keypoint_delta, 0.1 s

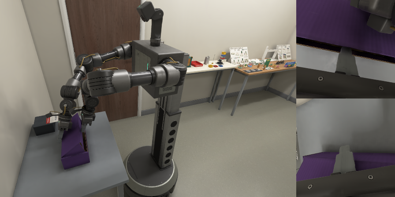R -472 704 668, -18 82 -54, -49 40 77, 0. L -346 657 715, -31 94 -13, -40 0 92, 0. Base. Camera 1608, 3 51 86, 100 -6 0

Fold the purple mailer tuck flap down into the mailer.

R510505504483488488477491494 L498503499499500500499500500 B500500500
